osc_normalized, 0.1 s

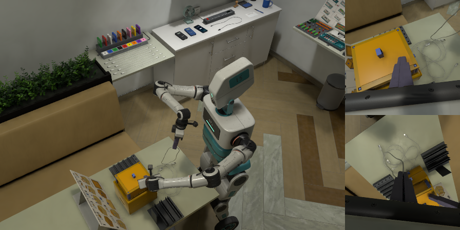R 366 -26 326, 21 5 -98, 44 89 14, 2. L 590 65 242, -3 -67 -74, -100 5 0, 0. Base. Camera 886 1101 1906, -28 -63 -72, -92 39 2

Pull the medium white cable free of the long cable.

[-0.007, -0.038, 0.120, 0.013, -0.038, -0.006, 1.00, 0.000, 0.000, 0.000, 0.000, 0.000, 0.000, 1.00, 0.000, 0.000, 0.000]
